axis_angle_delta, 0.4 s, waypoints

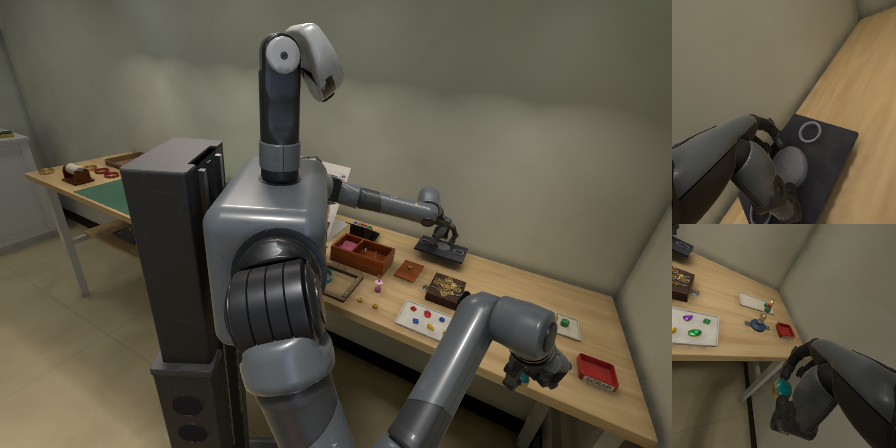R 518 -104 142, 1 4 -100, 94 35 2, 12, tips 17 27 108, 25 64 110, 6 45 63, -14 43 57. L 578 554 52, 0 -2 -100, -83 -55 1, 31, tips 16 -14 112, 27 -79 112, 6 -44 64, -14 -43 57. Base. Camera 119 -531 670, 5 89 -45, 100 -2 7

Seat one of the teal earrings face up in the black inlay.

right position: 0.0 0.0 0.0; gripper: 0.0; thumb: 0.1 0.5 -0.2; index: 0.0 -0.7 -0.3; middle: 0.0 0.0 0.1; ring: 0.0 0.0 0.0
left position: -1.1 -0.2 15.5; gripper: 1.6; thumb: 0.2 -1.2 -0.2; index: -0.1 1.1 -0.3; middle: 0.0 0.0 0.0; ring: 0.0 0.0 0.0
